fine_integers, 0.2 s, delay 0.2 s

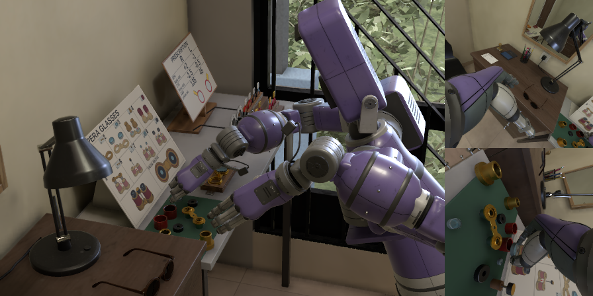R 600 -103 68, 62 -21 -76, 33 94 0, 17, tips 15 24 124, 15 68 126, 6 44 67, -10 42 60. L 296 363 382, 48 -57 -67, -62 -76 20, 96, tips 15 12 123, 21 -106 124, 4 -106 125, -13 -107 122. Base. Camera -33 1544 1169, 26 -84 -48, -96 -28 -2
59990,-10340,6802,4088,24009,-1480,1732,1496,2370,12448,1512,6775,12552,648,4430,6729,-983,4151,6019,29630,36317,38233,24100,-7428,9452,9600,1501,1196,12309,2111,-10563,12424,396,-10617,12530,-1256,-10692,12154,0,0,0

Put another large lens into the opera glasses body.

56960,-20732,6635,7470,23369,-2801,220,1496,3070,12348,1611,6075,12452,645,4478,6737,-983,4151,5919,29627,36309,38234,24115,-7426,9449,9600,1500,1196,12309,2111,-10563,12425,396,-10617,12531,-1257,-10692,12154,5,-7,0
